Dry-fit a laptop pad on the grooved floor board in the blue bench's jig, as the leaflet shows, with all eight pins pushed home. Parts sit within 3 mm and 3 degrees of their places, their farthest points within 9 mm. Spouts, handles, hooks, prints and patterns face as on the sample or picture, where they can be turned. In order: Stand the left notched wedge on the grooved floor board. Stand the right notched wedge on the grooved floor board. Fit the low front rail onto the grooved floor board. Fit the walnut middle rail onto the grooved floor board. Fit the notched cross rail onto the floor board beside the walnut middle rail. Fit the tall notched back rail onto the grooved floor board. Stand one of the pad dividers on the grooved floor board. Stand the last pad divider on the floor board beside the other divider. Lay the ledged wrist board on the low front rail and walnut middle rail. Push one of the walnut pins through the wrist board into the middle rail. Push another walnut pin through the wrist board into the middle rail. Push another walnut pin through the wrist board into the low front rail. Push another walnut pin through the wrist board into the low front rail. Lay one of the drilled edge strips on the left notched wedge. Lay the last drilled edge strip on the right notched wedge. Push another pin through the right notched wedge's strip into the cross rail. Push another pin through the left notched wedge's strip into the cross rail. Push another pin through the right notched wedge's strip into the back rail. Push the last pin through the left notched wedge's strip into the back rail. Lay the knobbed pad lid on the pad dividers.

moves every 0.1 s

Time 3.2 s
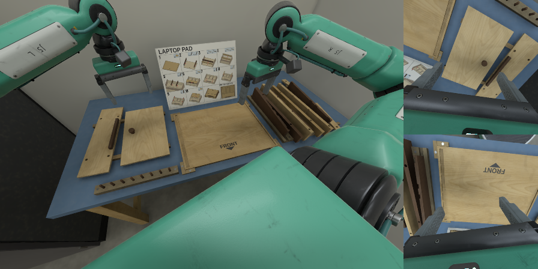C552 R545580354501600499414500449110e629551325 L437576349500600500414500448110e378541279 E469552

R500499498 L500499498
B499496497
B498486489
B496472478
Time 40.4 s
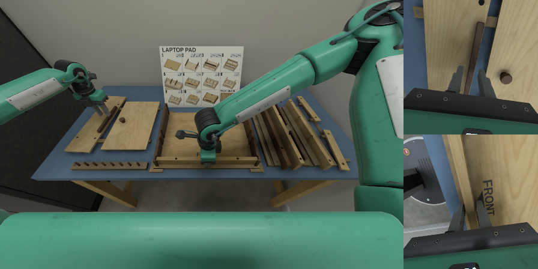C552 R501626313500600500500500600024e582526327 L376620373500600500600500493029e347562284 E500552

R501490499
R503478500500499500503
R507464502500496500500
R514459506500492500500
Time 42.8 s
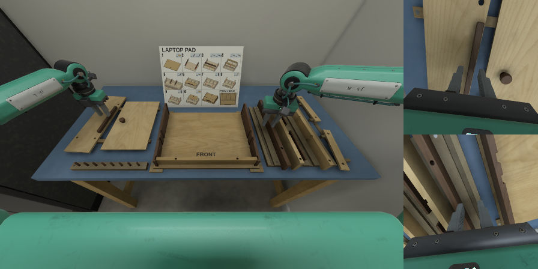C552 R571613351500600499401500516027e639537291 L376620373500600500600500493029e347562284 E500552

R529503514500484500500
R524505512500487500500
R514509507500492499500
R505510502500496499500
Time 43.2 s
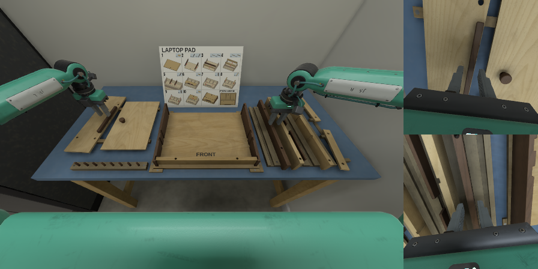C552 R579617355500600499400500500027e642540289 L376620373500600500600500493029e347562284 E500552

R501506500
R500501499501500500500
hold
hold
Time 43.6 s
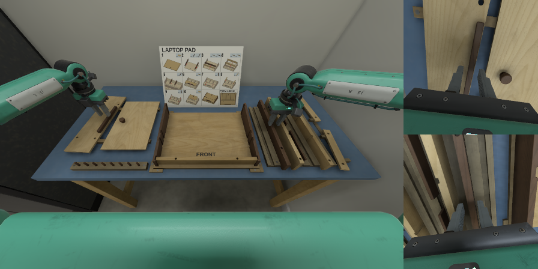C552 R579618355501600499400501499027e642541289 L376620373500600500600500493029e347562284 E500552

hold
hold
hold
R499499499
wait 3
R501505499
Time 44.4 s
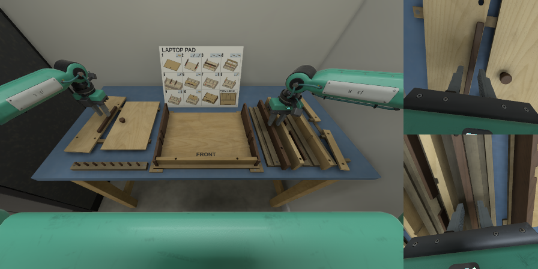C552 R578617355501600499400501500027e642541289 L376620373500600500600500493029e347562284 E500552

R501511499
R501516499
R500518499e497504506
R500515499e497501505
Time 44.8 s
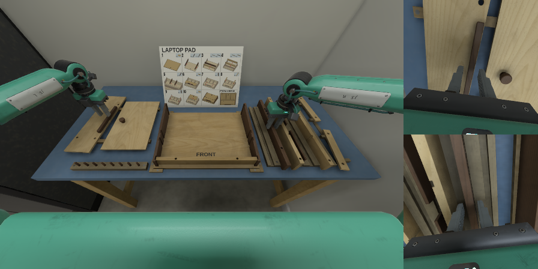C552 R579624355501600499400501500027e641543290 L376620373500600500600500493029e347562284 E500552

R500511499
hold
R500501499
hold
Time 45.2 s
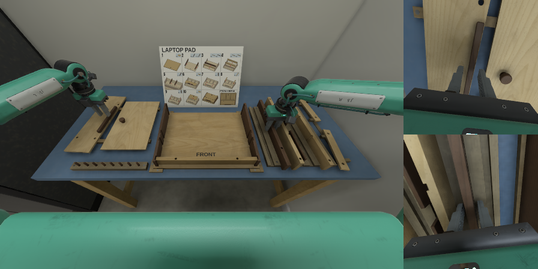C552 R579627355501600499400501499027e641543291 L376620373500600500600500493029e347562284 E500552

R500499499500500500473
hold
hold
hold
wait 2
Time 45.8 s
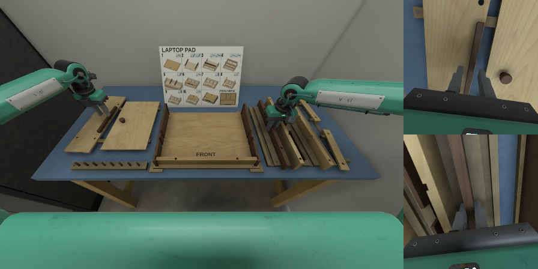C552 R579627355501600499400501500015e641543291 L376620373500600500600500493029e347562284 E500552

R500490499
R500480499
R496465498500503500500
R490456496500506500500
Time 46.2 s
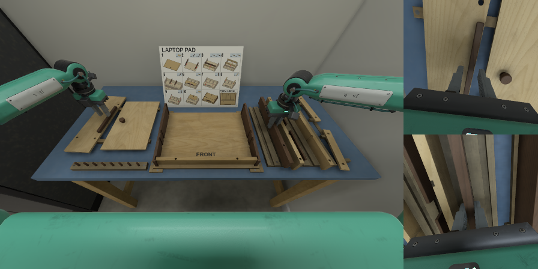C552 R578619355500600499400500501015e641541290 L376620373500600500600500493029e347562284 E500552

R480461494500511500500
R472475492500516500500e487483512
R468487490500518500500
R468494490500518500500
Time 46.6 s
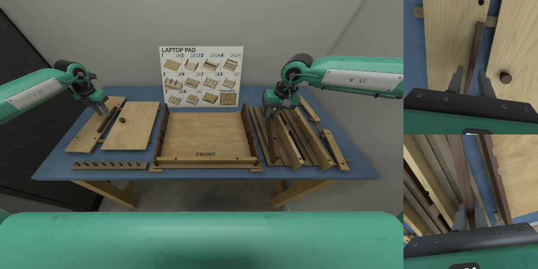C552 R569608353501600499402501519015e637534293 L376620373500600500600500493029e347562284 E500552

R469498490500518500500
R469498490500519500500
R468498490500519500500
R468497490500518500500e479489518
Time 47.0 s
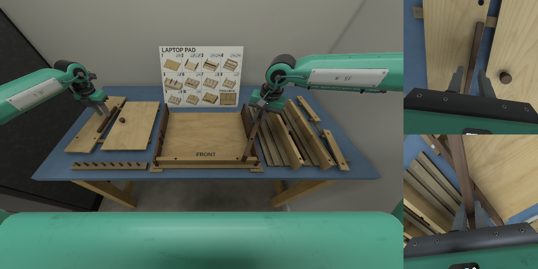C552 R553607348501600499413502549015e630531300 L376620373500600500600500493029e347562284 E500552

R469498490500518500500
R469497490501519499500
R468498490501519500500
R468498491500518500500
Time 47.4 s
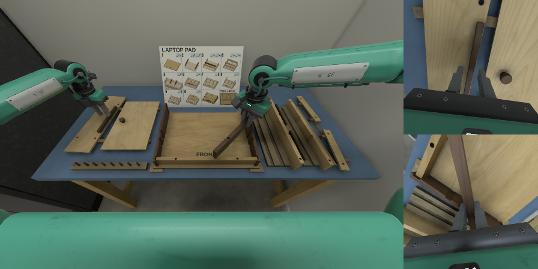C552 R541606345502600500427502568015e621527307 L376620373500600500600500493029e347562284 E500552

R469498490500518500500e474489516
R469497491501518500500
R469497490501519500500
R469498490500519500500
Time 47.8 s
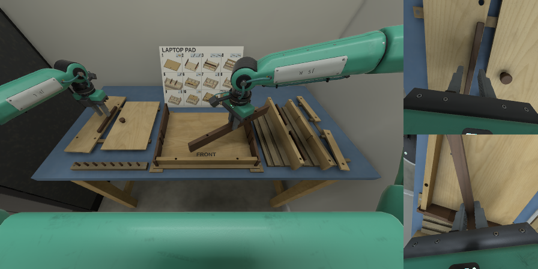C552 R526606341503600499452502588015e610522314 L376620373500600500600500493029e347562284 E500552

R469498491500518500500
R469497491501518500500
R469497490501518500500e468491511
R470497490501518500500e468490509
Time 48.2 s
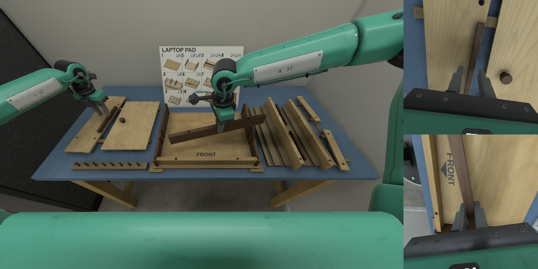C552 R512605337503600499477501597015e597519319 L376620373500600500600500493029e347562284 E500552

R472499491501517500500e470493508
R476501492500515500500e473496508
R485505495500509500500
R494509497500504500500
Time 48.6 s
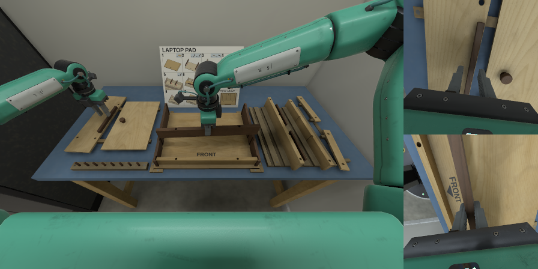C552 R502606334504600499498501600015e586516322 L376620373500600500600500493029e347562284 E500552

R499508498
R501504499
R501500499
hold
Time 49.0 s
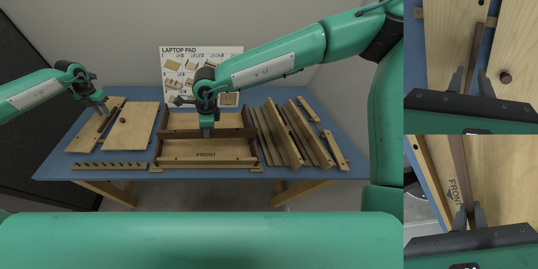C552 R501609334504600499499501600015e585518323 L376620373500600500600500493029e347562284 E500552

hold
hold
hold
R502499499
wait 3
R501500498
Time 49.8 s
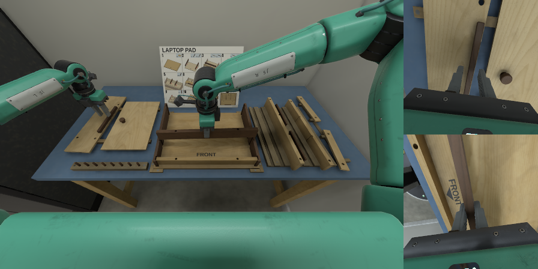C552 R501609334504600499499501600015e585517323 L376620373500600500600500493029e347562284 E500552

R501501498
R501504498
R500506499
R501507499
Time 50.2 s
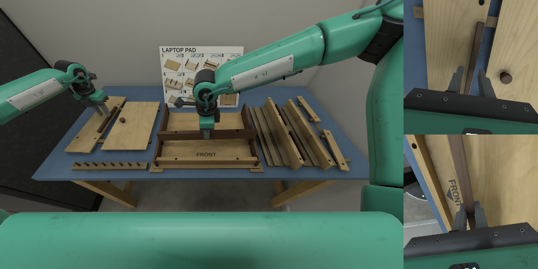C552 R501611334504600499499501600015e585518324 L376620373500600500600500493029e347562284 E500552

R501508499
R501508499
R501506499
R501503499
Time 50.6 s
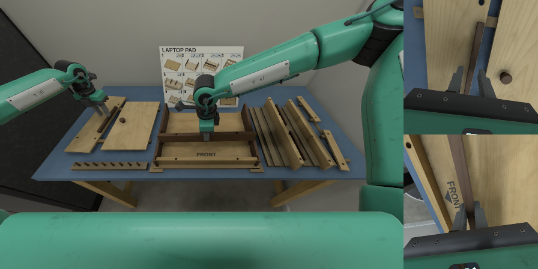C552 R501615334504600499499501600015e584520325 L376621373500600500600500493029e347562284 E500552

hold
hold
hold
R501503499500500502500
R501508498500500503500
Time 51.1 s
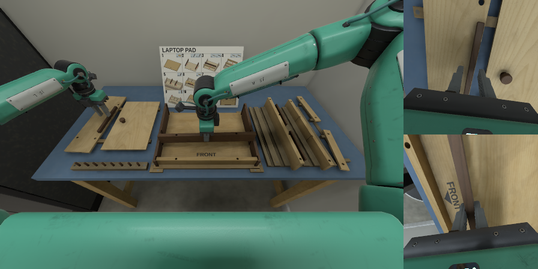C552 R501615334503600499499501600015e584521325 L376621373500600500600500493029e347562284 E500552

R502512499500500503500
R501514499
R501515499
R501514498
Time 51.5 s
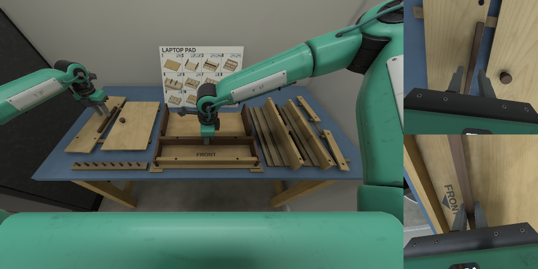C552 R501622334500600499499501600015e585525326 L376620373500600500600500493029e347562284 E500552

R501511499
R501507499e496503502
R501503499
hold
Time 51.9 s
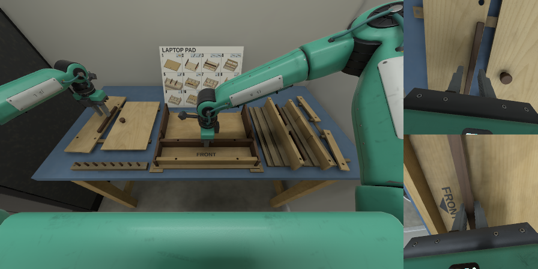C552 R501626334500600499499501600015e584526327 L376620373500600500600500493029e347562284 E500552

hold
R501499499
hold
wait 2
R501499499500500500510
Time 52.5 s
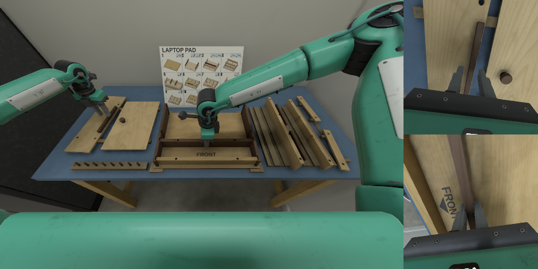C552 R501625334500600499499501600015e584526327 L376620373500600500600500493029e347562284 E500552

R501499499500500500509
hold
R501493499
R502485499501500500503
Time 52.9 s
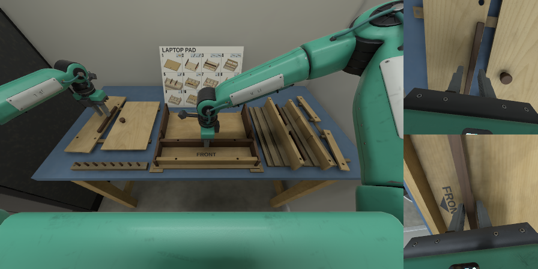C552 R501624334500600499499501600024e584526327 L376620373500600500600500493029e347562284 E500552

R511474500501496500500
R522467502500492500500
R534473505500487501500
R544486507500484500500e542500482
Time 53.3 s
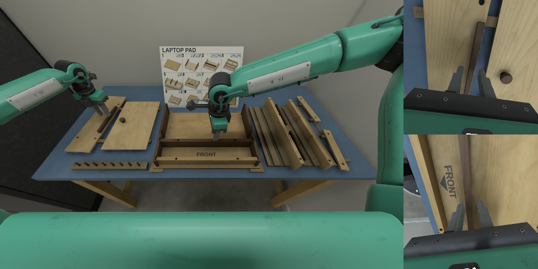C552 R510613335500600500488500599027e595521321 L376620373500600500600500493029e347562284 E500552

R549495508500482500500e543505481
R549498507500481500500e542508480
R548500507500482500500e540511479
R548500508500482499500e537511478
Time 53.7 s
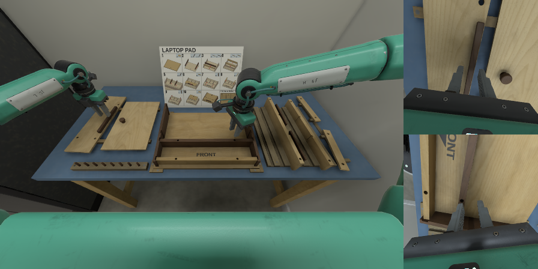C552 R532612340500600500459500591027e614524312 L376620373500600500600500493029e347562284 E500552

R549500508500482499500e536511476
R549499508500481500500e535512474
R549499507500481500500e533512473
R548499507500482500500e530513473
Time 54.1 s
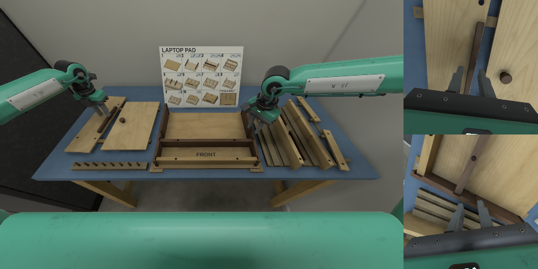C552 R553612343500600499436500577027e630529300 L376620373500600500600500493029e347562284 E500552

R548500508500482499500e526511474
R548500508500481499500e524512474
R548499508500481500500e522512474
R548499508500482500500e520512475
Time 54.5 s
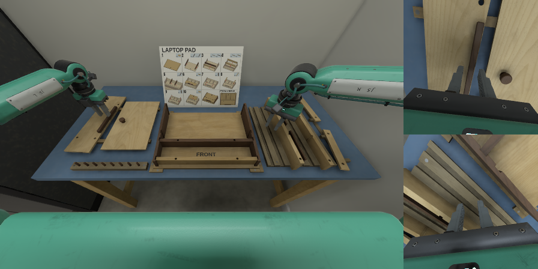C552 R571612347500600499419500559027e641534288 L376620373500600500600500493029e347562284 E500552

R548499508500482499500e517511477
R548500508500481499500e514512480
R548500508500481500500e513509479
R548499508501482500500
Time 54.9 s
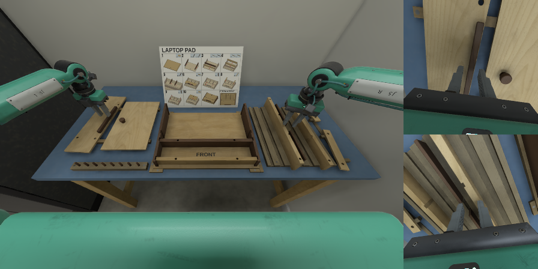C552 R595612351500600499405500532027e648539277 L376620373500600500600500493029e347562284 E500552

R548499508501482499500
R547499508500482499500
R544501508500483500500
R539504506500484500500
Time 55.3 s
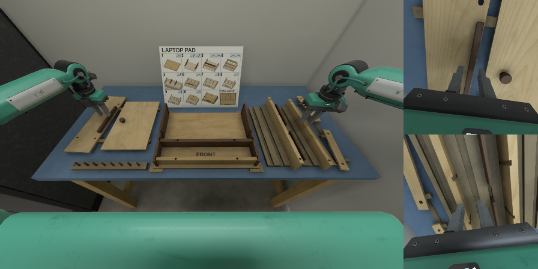C552 R614613355500600499400500507027e652543270 L376620373500600500600500493029e347562284 E500552

R526508504500489499500
R511511501
R502508500e500505502
R500503499501500500500
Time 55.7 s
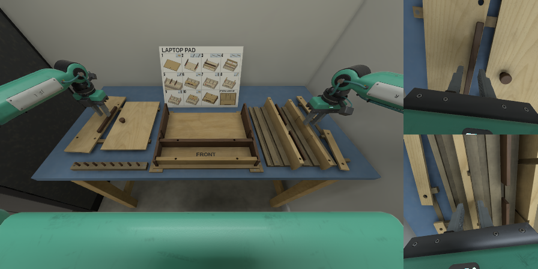C552 R619617355500600499400500500027e652546269 L376620373500600500600500493029e347562284 E500552

hold
hold
hold
hold
R498499499
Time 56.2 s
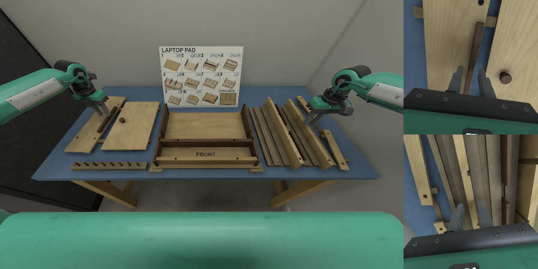C552 R619617355500600499400500500027e653547269 L376620373500600500600500493029e347562284 E500552

hold
hold
hold
R500504499
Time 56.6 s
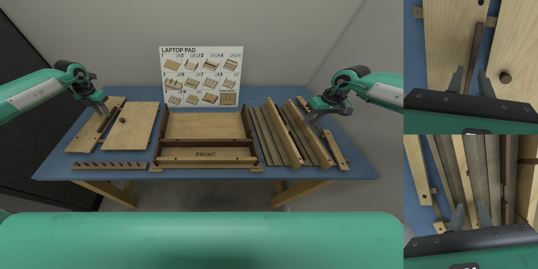C552 R619617355500600500400500500027e652546269 L376620373500600500600500493029e347562284 E500552

R500510499
R500516499
R500519499
R500516499
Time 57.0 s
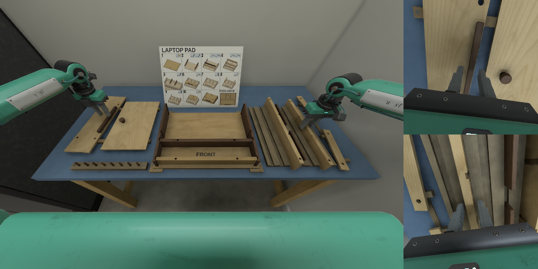C552 R619624355500600499400500500027e652548270 L376620373500600500600500493029e347562284 E500552

R500510499
R500504499
hold
hold
R500499499500500500473
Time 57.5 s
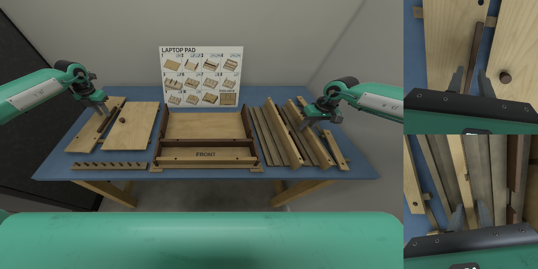C552 R619626355500600499400500500027e652549271 L376620373500600500600500493029e347562284 E500552

hold
hold
hold
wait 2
R499490499
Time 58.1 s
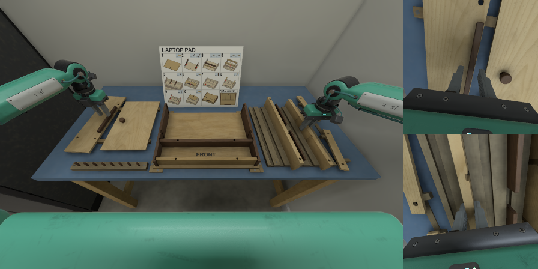C552 R619626355500600499400500500015e652549271 L376620373500600500600500493029e347562284 E500552

R499479499
R495464499500502500500
R488454498500504500500
R474456497500509499500e495483507
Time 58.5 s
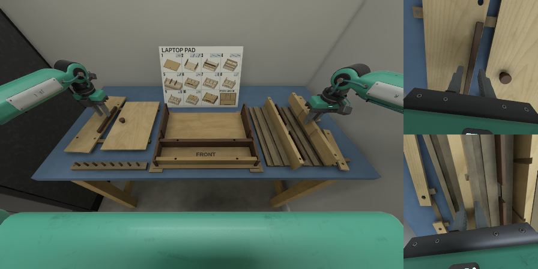C552 R616613355500600499400500503015e652546269 L376620373500600500600500493029e346562284 E500552

R462466495500514499500
R453480494500517500500
R451493494500518500500
R451498494500519500500
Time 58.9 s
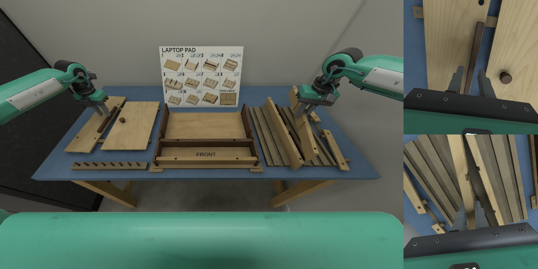C552 R598604353501600499404502527015e649540276 L376620373500600500600500493029e347562284 E500552

R450499494500519500500e484488527
R450498494500519500500e482484527
R451498494501519500500e480485528
R450498493501519500500e478487529
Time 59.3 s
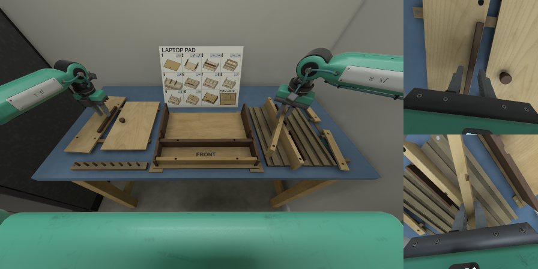C552 R579604352502600499413502550015e642535286 L376620373500600500600500493029e347562284 E500552

R450498493500519501500e475487530
R451499494500519501500
R452498494500518500500
R451498494501518500500
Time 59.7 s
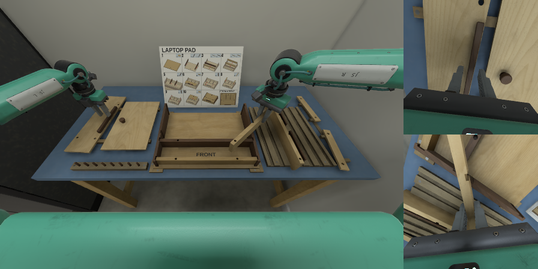C552 R558604349502600499431502572015e631530299 L376620373500600500600500493029e347562284 E500552

R451498494501519500500e465487529
R451499494501519500500e462487528
R451498495500519500500e460488527
R451498494500519500500e459490526
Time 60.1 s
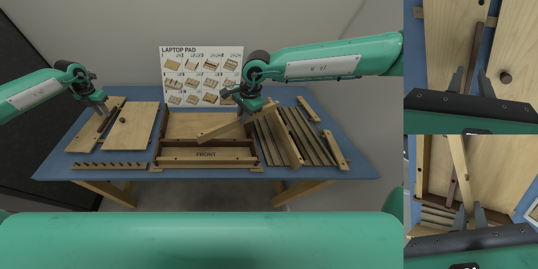C552 R536604347503600499454502589015e615524311 L376620373500600500600500493029e347562284 E500552

R452498494501519500500e458492524
R452498494501519500500e456492521
R453499494501518500500e454493519
R455499495501517500500e457494516
